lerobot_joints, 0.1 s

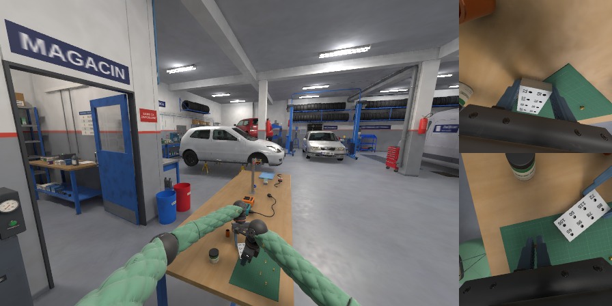R joints 57 3 -64 82 -122 87 -28, 781 269 917, 3 33 -94, 100 7 6, 6. L joints 65 32 -62 56 -96 104 -128, 929 333 880, -35 -22 -91, 52 -85 0, 56. Torso joints 742. Camera 152 45 1560, 89 43 -15, 43 -90 0
{"right_j1.pos": 57.3, "right_j2.pos": 2.7, "right_j3.pos": -63.8, "right_j4.pos": 81.7, "right_j5.pos": -122.0, "right_j6.pos": 86.8, "right_j7.pos": -28.0, "right_grip.pos": 6, "left_j1.pos": 65.0, "left_j2.pos": 32.5, "left_j3.pos": -62.5, "left_j4.pos": 56.2, "left_j5.pos": -95.6, "left_j6.pos": 103.9, "left_j7.pos": -127.6, "left_grip.pos": 51, "t1.pos": 741.5}

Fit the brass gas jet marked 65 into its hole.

{"right_j1.pos": 53.8, "right_j2.pos": 4.1, "right_j3.pos": -59.9, "right_j4.pos": 82.8, "right_j5.pos": -122.1, "right_j6.pos": 79.8, "right_j7.pos": -29.1, "right_grip.pos": 4, "left_j1.pos": 65.0, "left_j2.pos": 32.4, "left_j3.pos": -62.5, "left_j4.pos": 56.1, "left_j5.pos": -95.6, "left_j6.pos": 103.8, "left_j7.pos": -127.6, "left_grip.pos": 42, "t1.pos": 742.3}
